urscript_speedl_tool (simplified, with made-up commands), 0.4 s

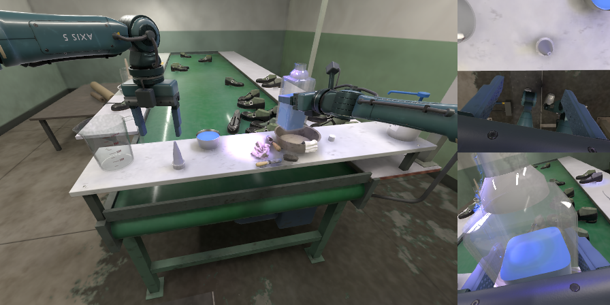R 216 206 637, -32 21 92, 95 0 33, 82. L -173 227 438, 0 100 1, 100 0 -4, 80. Camera 374, 0 56 83, 100 0 0

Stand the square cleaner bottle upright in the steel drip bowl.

right: speedl(in_tool([-0.002, 0.055, -0.024, -0.04, -0.01, 0.00]), a=5)
right: rq_move(79)
left: speedl(in_tool([0.000, 0.000, 0.000, 0.00, 0.00, 0.00]), a=5)
left: rq_move(70)
